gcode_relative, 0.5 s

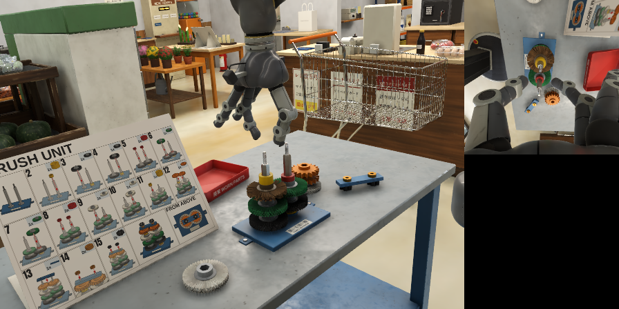R 486 316 1034, 1 -1 -100, 98 21 0, 45, tips 0 -39 176, 30 122 159, 0 30 177, -30 124 158. Base. Camera -225 771 1306, 83 -43 -35, -49 -87 -9

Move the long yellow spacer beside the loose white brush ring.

G91 G1 X-4.9 Y7.5 Z-79.0 A0.0 B0.0 C0.0 S46.7
M100 (index) 0.0 1.0 -1.4
M100 (middle) 0.0 4.4 1.0
M100 (ring) 0.0 2.0 -2.3
